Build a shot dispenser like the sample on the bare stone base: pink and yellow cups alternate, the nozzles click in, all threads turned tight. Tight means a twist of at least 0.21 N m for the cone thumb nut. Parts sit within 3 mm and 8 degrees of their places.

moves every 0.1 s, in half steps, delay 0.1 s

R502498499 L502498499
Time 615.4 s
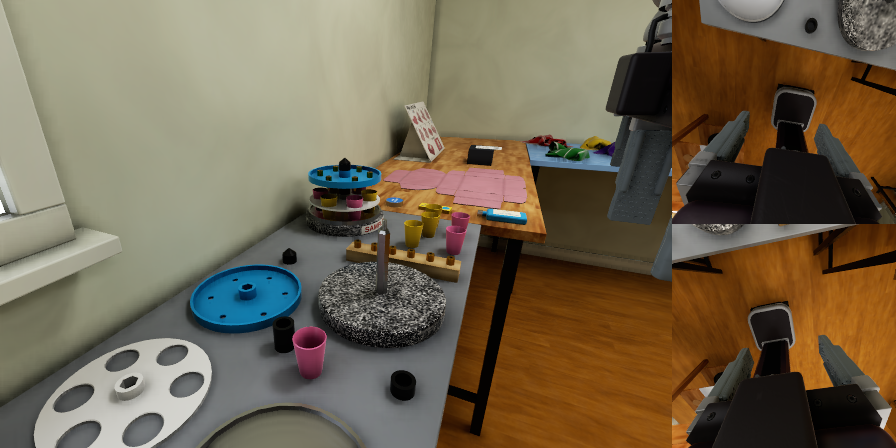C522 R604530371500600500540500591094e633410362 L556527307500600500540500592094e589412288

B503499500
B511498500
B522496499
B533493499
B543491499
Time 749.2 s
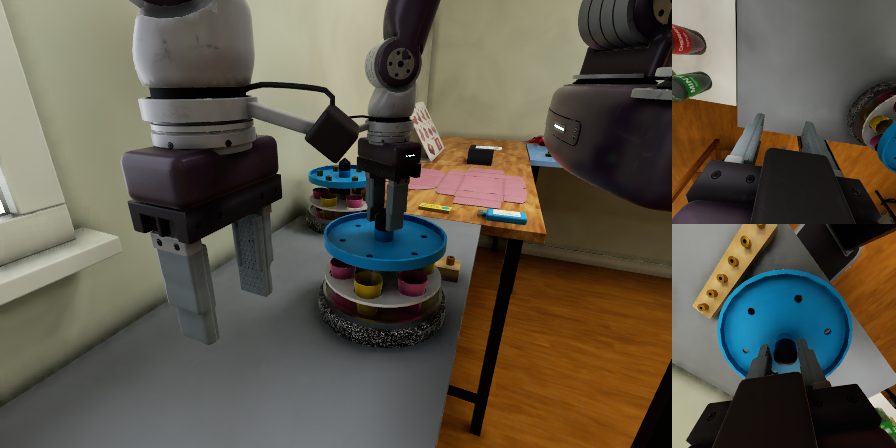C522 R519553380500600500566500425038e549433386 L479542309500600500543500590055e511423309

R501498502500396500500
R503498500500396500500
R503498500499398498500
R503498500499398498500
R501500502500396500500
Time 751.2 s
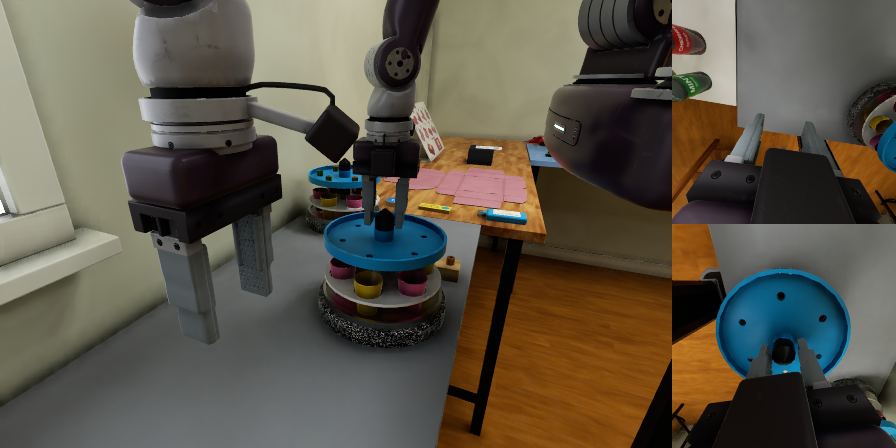C522 R518553380500600500400500510038e548433386 L479542309500600500543500590055e511423309

R504500502500398500500
R504500502500398500500
R503498500500396500500
R503498500499396498500
R503498500499398498500
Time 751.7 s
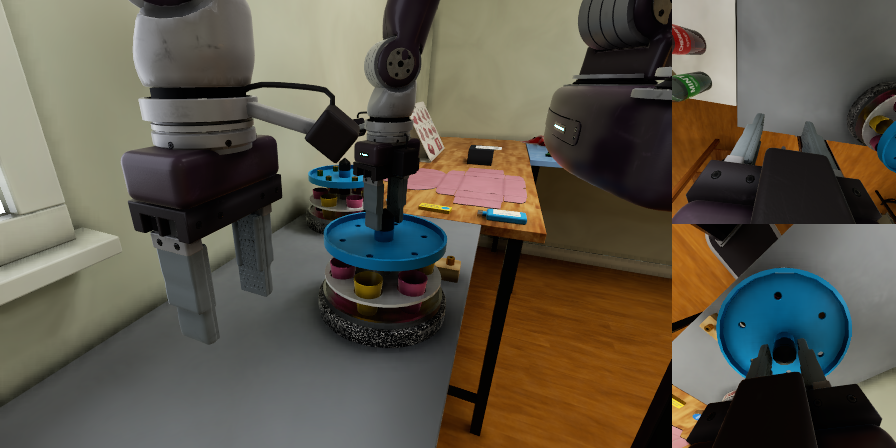C522 R519553380500600500436501423038e548433385 L479542309500600500543500590055e511423309

R501498502498398501500
R501498502498404501500
R503498500500440500500
R503498500500478500500
hold
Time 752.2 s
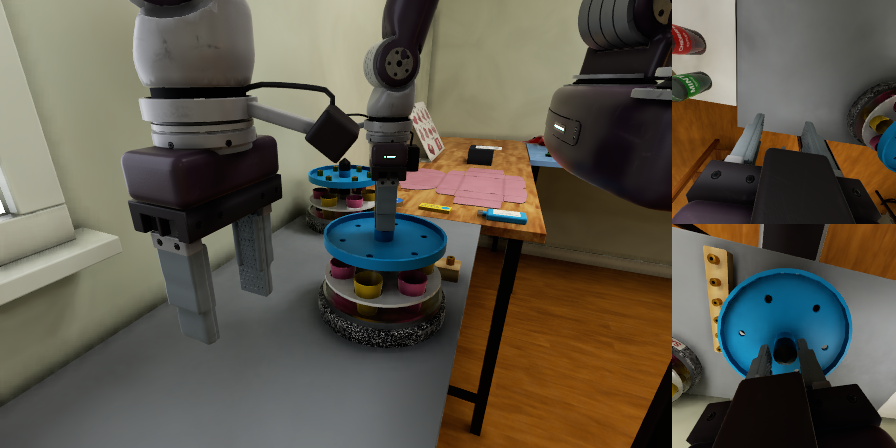C522 R518553380500600500496500400038e548433385 L479542309500600500543500590055e511423309

hold
R503500500500502500489
R504502499500506500500
R504502502500536500500
R504502502500568500500
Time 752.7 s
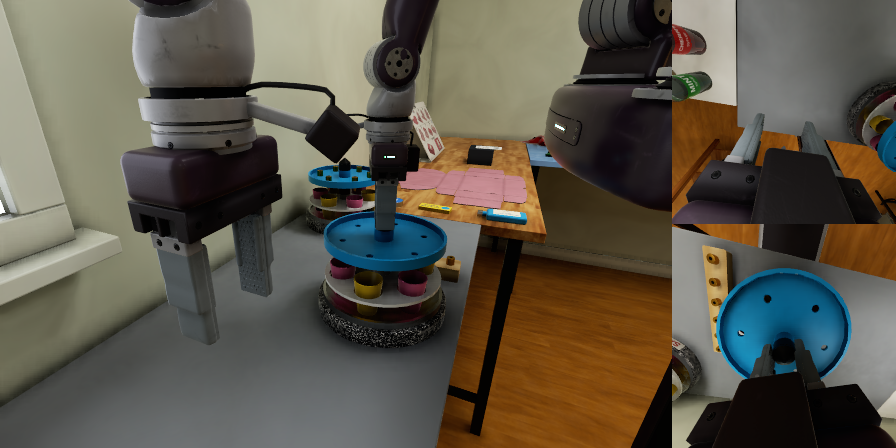C522 R518553380500600500485500401030e548433385 L479542309500600500543500590055e511423309

R504502502501584502496
R504502502501588502500
R504502502500588500500
R503502500500588500500
R503502500500588500500
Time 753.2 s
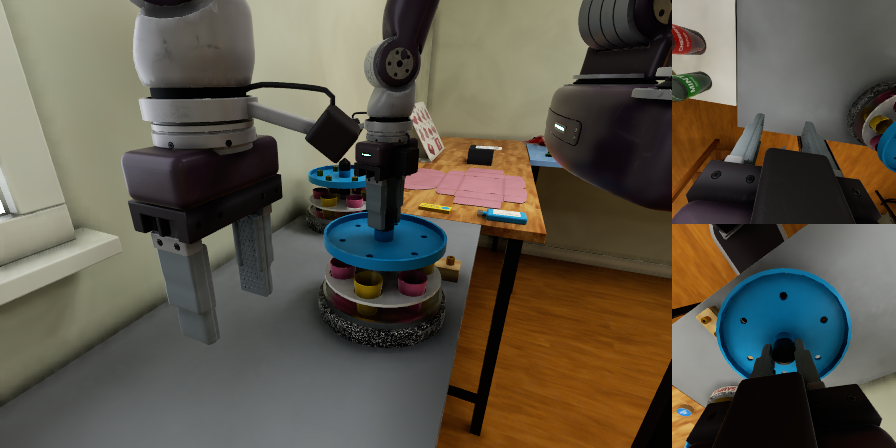C522 R518553380500600500419500441030e548433386 L479542309500600500543500590055e511423309

R503502500500588500500
R503502500500588500500
R503502500500588500500
R503502500502588499500
R503502500502588499500
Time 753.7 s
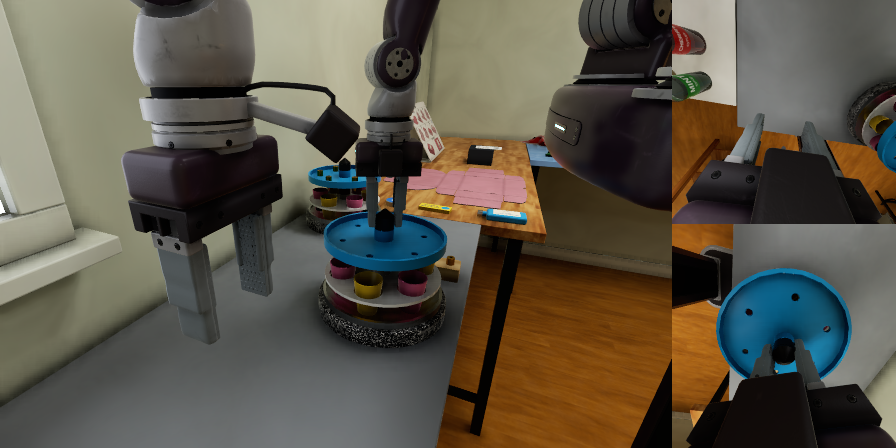C522 R519553380500600500402500518030e548433386 L479542309500600500543500590055e511423309

R503502500500588500500
R503502500500588500500
R501502502501588502500
R501502502501588502500
R501502502501588502500
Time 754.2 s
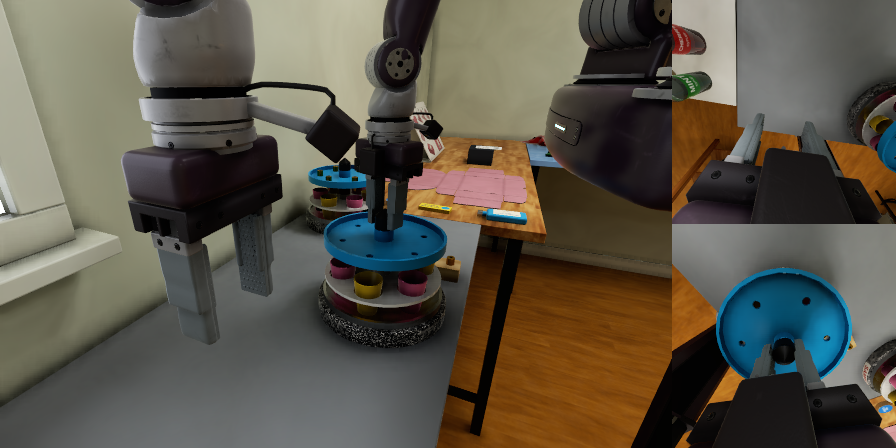C522 R519553380500600500446500584030e548433386 L479542309500600500543500590055e511423309

R501502502500588500500
R501502502500588500500
R501502502501588502500
R501502502503588500500
R501502502502588499500
